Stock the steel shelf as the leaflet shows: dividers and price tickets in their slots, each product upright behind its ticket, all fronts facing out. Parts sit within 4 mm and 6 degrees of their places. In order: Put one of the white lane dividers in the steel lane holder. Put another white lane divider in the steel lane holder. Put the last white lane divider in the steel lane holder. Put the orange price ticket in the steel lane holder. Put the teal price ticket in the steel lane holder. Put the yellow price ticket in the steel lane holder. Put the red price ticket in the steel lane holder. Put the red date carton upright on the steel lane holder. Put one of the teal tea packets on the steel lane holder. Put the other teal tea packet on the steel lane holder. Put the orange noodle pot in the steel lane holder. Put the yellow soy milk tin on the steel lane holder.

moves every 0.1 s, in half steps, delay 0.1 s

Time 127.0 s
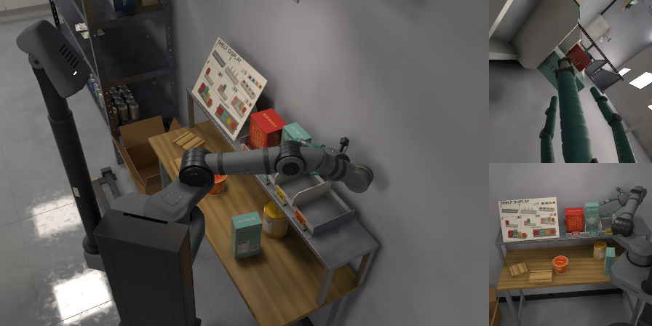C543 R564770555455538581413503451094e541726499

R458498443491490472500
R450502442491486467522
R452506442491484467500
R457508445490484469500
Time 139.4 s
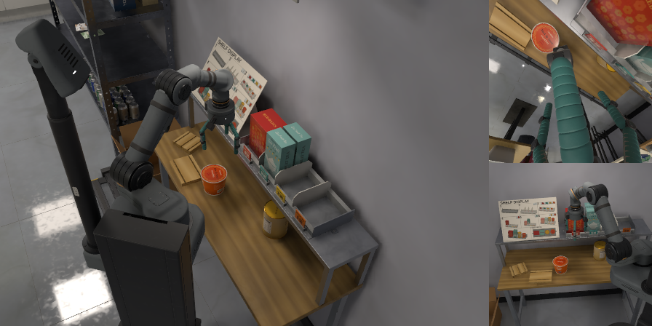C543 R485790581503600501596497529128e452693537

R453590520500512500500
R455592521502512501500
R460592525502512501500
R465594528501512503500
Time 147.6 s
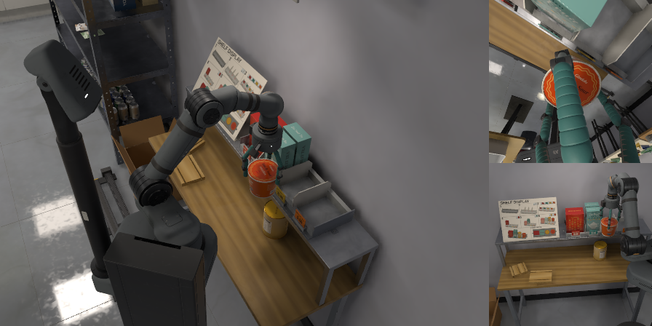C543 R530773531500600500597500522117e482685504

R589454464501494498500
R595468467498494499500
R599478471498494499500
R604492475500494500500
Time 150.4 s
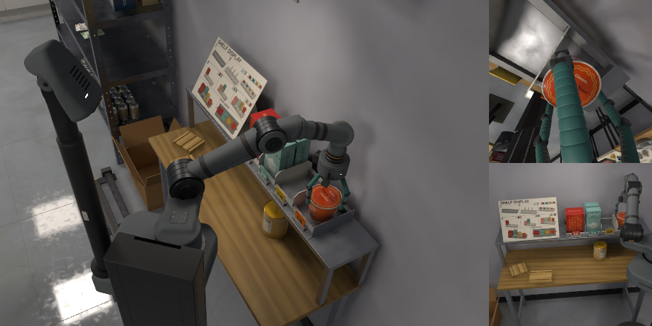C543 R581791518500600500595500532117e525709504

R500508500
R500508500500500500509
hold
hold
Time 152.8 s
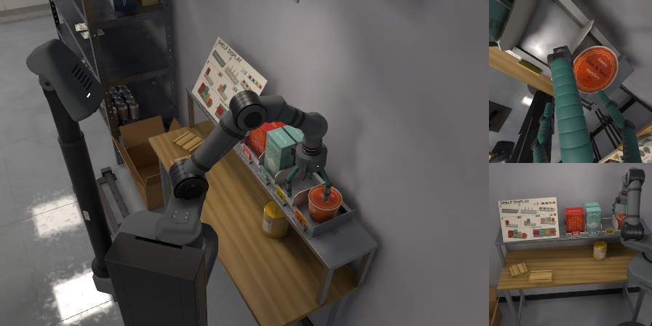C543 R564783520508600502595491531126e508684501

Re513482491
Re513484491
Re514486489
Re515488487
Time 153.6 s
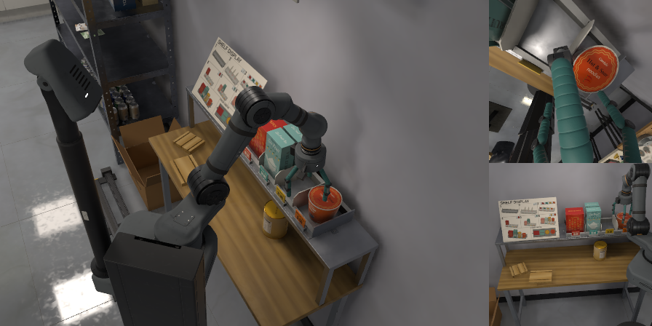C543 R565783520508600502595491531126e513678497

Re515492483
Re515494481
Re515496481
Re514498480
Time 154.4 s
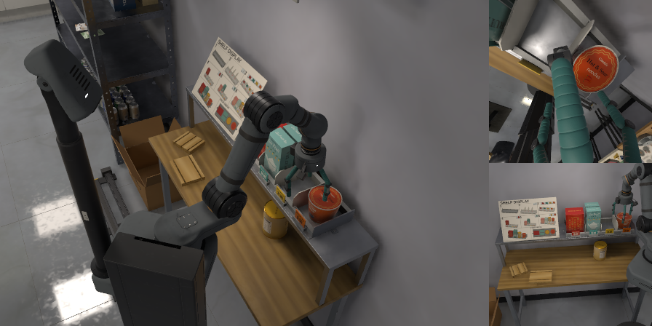C543 R565783520509600502595491531126e519677488

Re515502481
Re514504480
R495500502e509504480
R460504506503500493500e473488481
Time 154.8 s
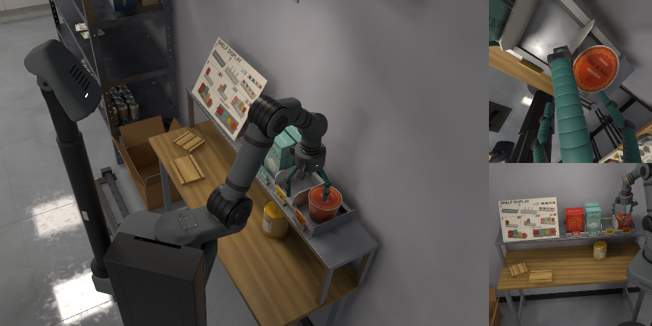C543 R563783520509600502595490531126e522678484

R421508510505500485500
R401516514507500479500
R404526513506502478500
R430530509506502483500
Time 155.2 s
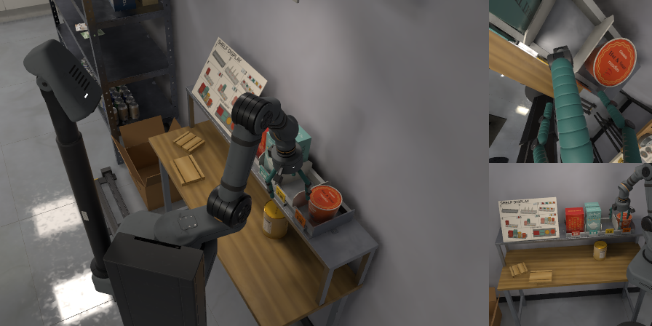C543 R543788522525597507592474530126e507673484

R459526508504502491500
R472524504503502495500e489502519
R472524503501500494500e500508513
R471522502502500492500e505510509
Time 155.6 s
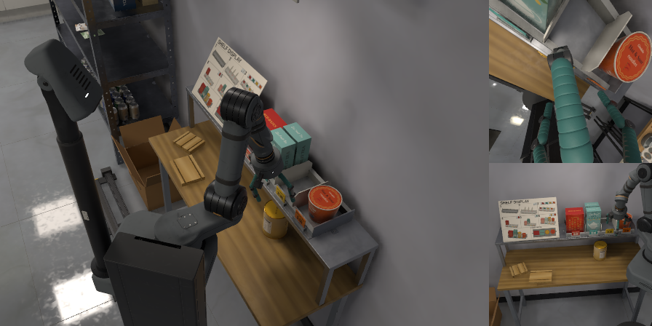C543 R538792524530595509590468530126e503673487

R472524503503502493500e500512513
R470534504504502491500
R461546508505500489500
R457552513506500487500
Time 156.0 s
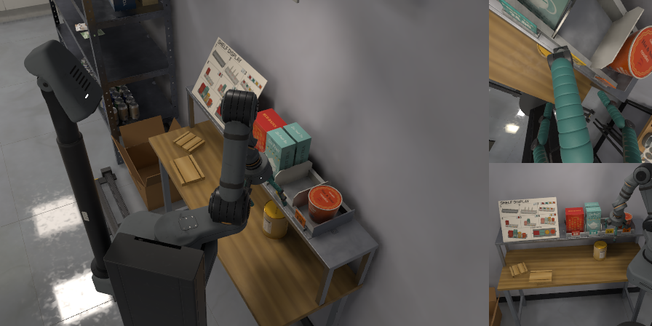C543 R531799525538592511587460528126e500678494

R455564517507500485500
R455580521508500484500
R462590531508500484500
R472592542507500485500
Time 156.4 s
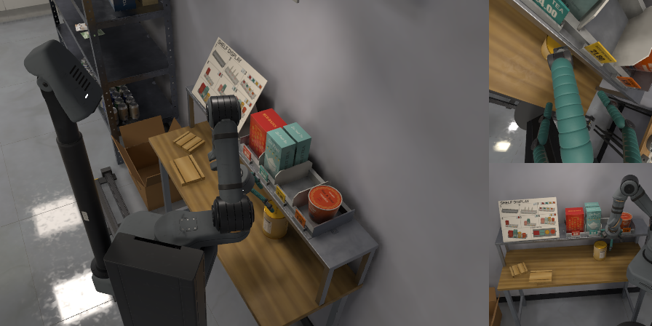C543 R522816530550585515581448526126e487695509

R492586551505500489500
R508580559503500495500
R519564550503500499500
R523544537
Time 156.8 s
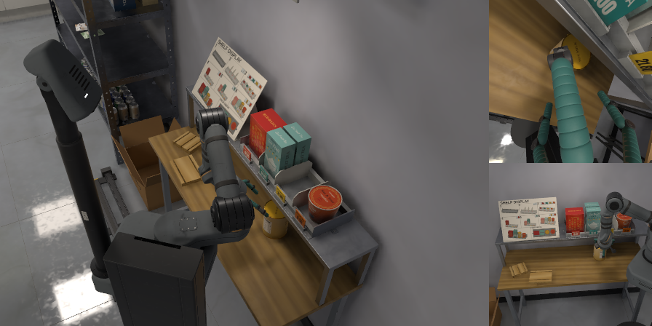C543 R522834541556581516578442524126e483715522

R515522520
hold
R502498501
hold
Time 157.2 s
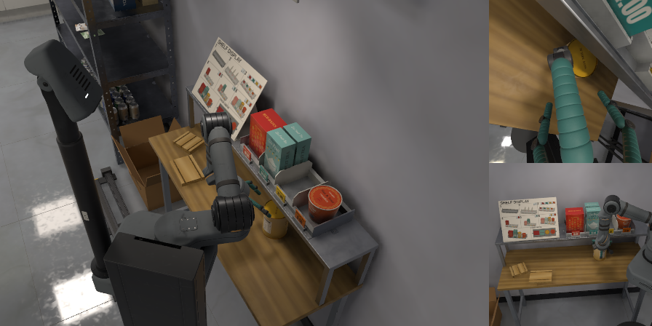C543 R524837543555582517578442524126e485718523

hold
hold
hold
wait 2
R506512505501500498500
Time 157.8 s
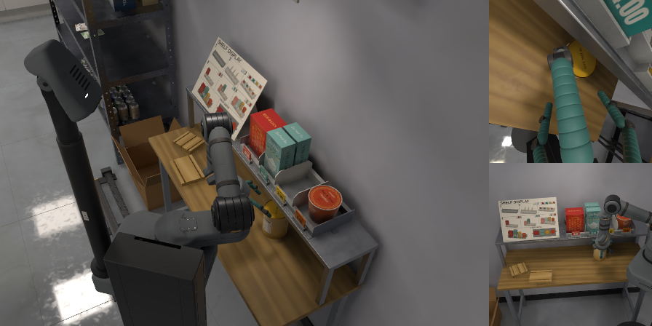C543 R525836544555582517578442524126e485718523

R515524511
R521532512501500498500
R524536511
R524538509
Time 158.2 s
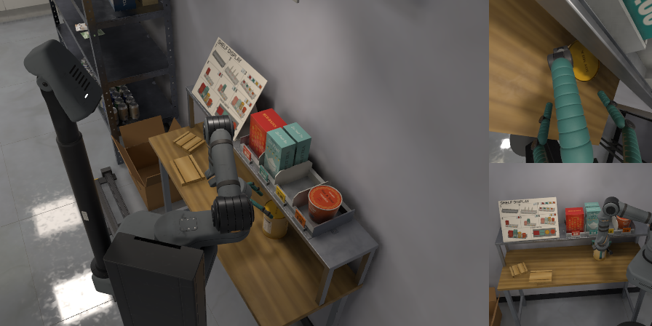C543 R529843546556581517577441523126e488725525

R525538507
R523534506
R519528507
R511516505
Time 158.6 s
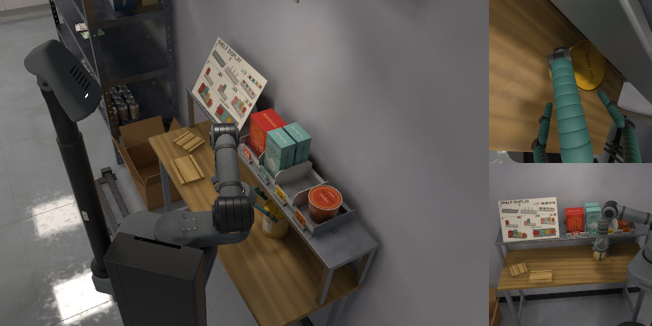C543 R533850547556581517577441523126e493733527

hold
hold
hold
R506508501
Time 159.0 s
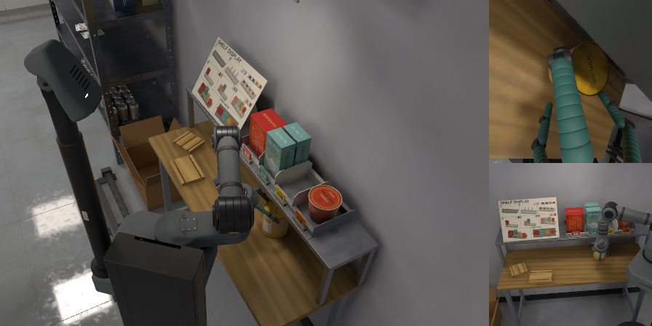C543 R534851548556581517577441523126e493733527

R511516501499500502500
R514520502
R515520505
R514520504
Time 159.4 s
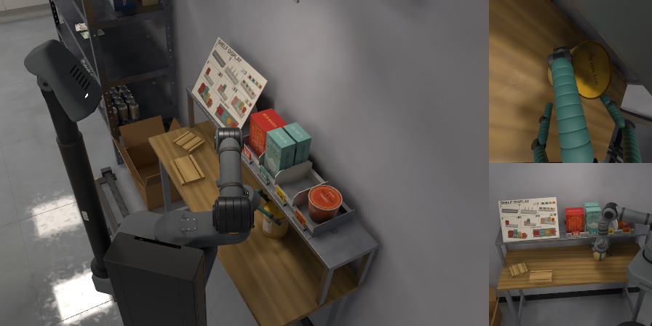C543 R537855548556581517578442524126e496737527

R514520504
R514520504
R512518503
R508512502
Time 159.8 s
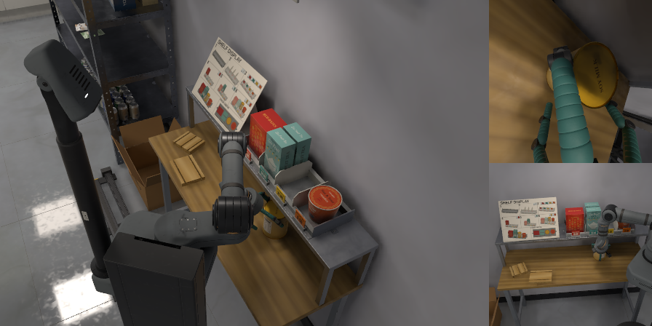C543 R540859549556581517578442524126e499742527

hold
hold
R500498500500500500492
hold
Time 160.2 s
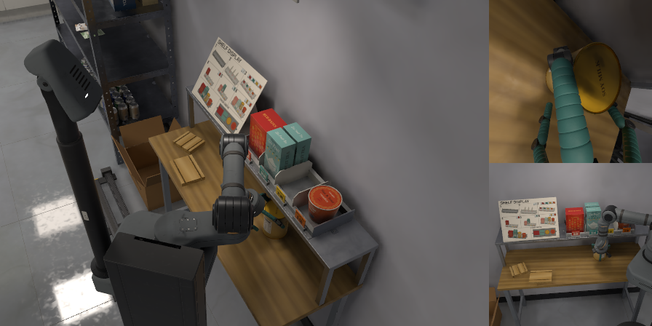C543 R540860549556581517578442524126e499742527

hold
hold
hold
hold
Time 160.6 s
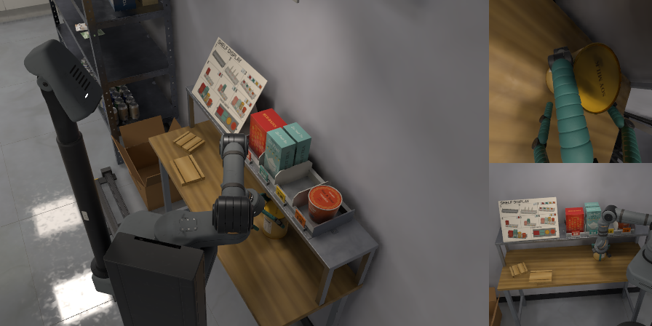C543 R540860549556581517578442524124e499742527

R501500498500500500504
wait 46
R495496497
R487492494
R470492484
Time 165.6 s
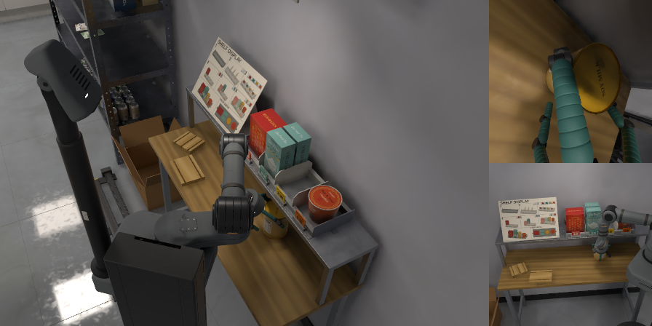C543 R539859548555582517578442524124e498741527

R451494473
R441496466
R439498465
R439500465
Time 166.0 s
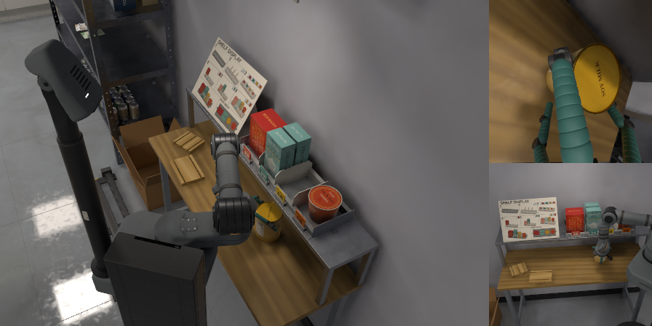C543 R529859543555581517578442524124e487741525

R437500464
R437498464
R437498464
R446500469
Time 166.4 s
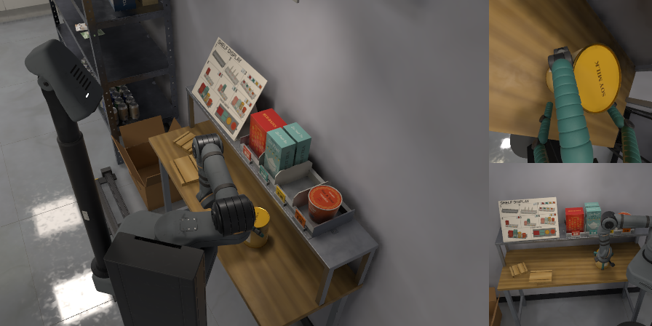C543 R513859534555582517578442524124e472741522

R457502474
R471506482
R483508490
R491508496
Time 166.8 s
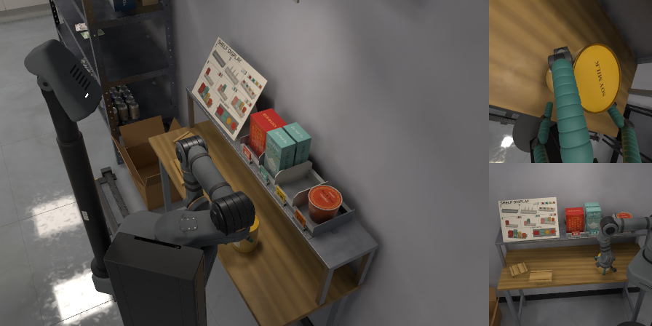C543 R507860530556581517577441524124e464742520

hold
hold
hold
hold
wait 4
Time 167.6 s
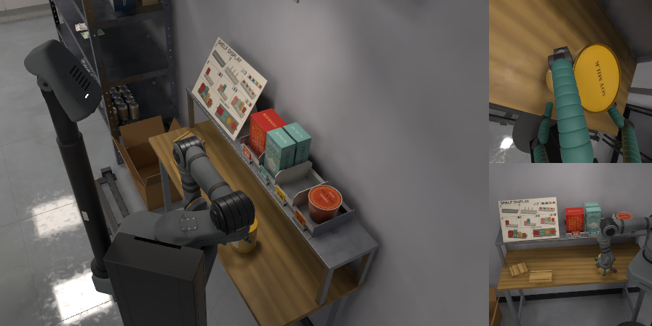C543 R507860530556581517577441524124e463742520

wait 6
R496508500498500504510
hold
R500504500
R503500499502500501500
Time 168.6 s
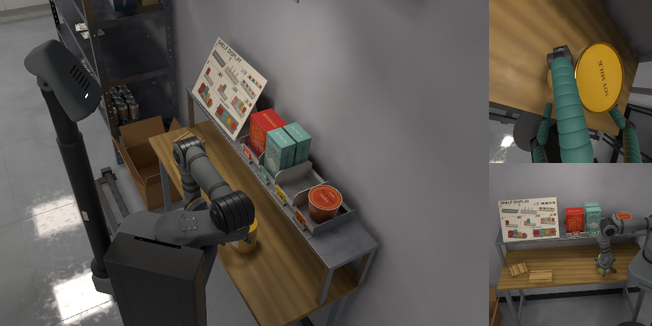C543 R506861530555581517578442524128e463742520

hold
R500500500
hold
hold
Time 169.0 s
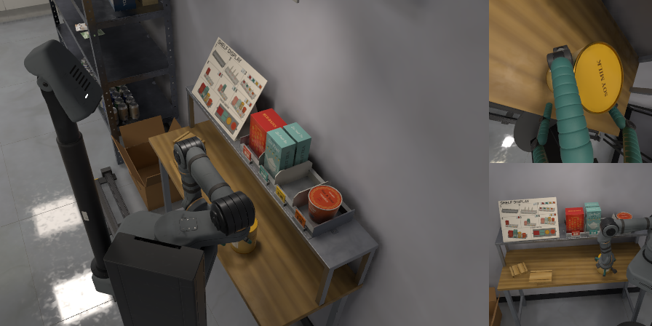C543 R506861530555581518578442523128e464742519

hold
R495482497
R488464497
R484452497
